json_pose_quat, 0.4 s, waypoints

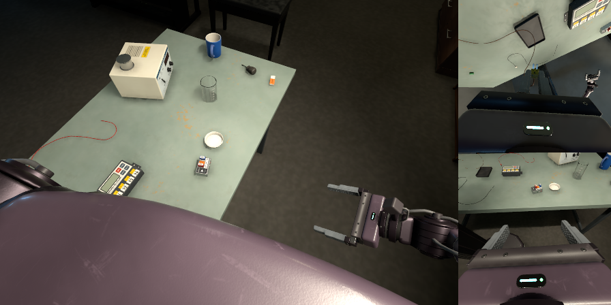R 359 -148 1016, 12 83 -54, 99 -9 8, 110. L 28 691 1024, -9 -73 -67, 81 -44 38, 15. Base. Camera 115 27 1595, 46 18 -87, 37 -93 0
{"right": {"position": [0.359, -0.148, 1.016], "rotation": [0.298, -0.635, -0.605, -0.377], "gripper": 0.110}, "left": {"position": [0.028, 0.691, 1.024], "rotation": [0.339, 0.821, 0.403, -0.219], "gripper": 0.015}, "base": [0.000, 0.000, 0.000]}

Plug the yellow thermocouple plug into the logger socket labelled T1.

{"right": {"position": [0.359, -0.149, 0.979], "rotation": [0.298, -0.635, -0.605, -0.378]}, "left": {"position": [0.027, 0.692, 0.986], "rotation": [0.339, 0.823, 0.399, -0.219], "gripper": 0.000}}
